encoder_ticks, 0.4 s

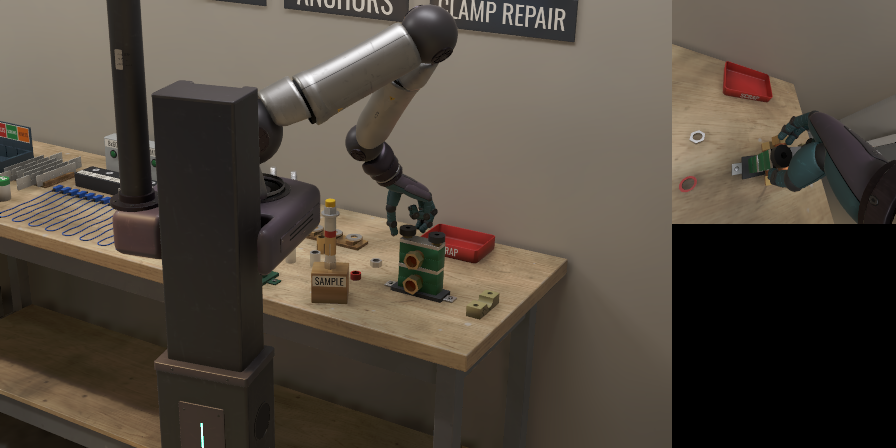R joints 55 65 47 115 53 -54 -56, 499 -164 142, 0 0 -100, 70 -72 0, 47, tips 16 15 125, 24 77 125, 6 77 125, -10 40 66, -22 39 60. Torso joints 843. Base. Camera -1503 -717 969, 88 31 -37, 34 -94 0
2677,2784,2584,3358,2648,1432,1414,47,16,15,125,24,77,125,6,77,125,-10,40,66,-22,39,60,843,0,0,2048

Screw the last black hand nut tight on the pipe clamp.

2683,2781,2583,3365,2644,1434,1415,46,16,16,125,24,78,126,6,78,126,-10,40,66,-21,39,60,843,0,0,2048
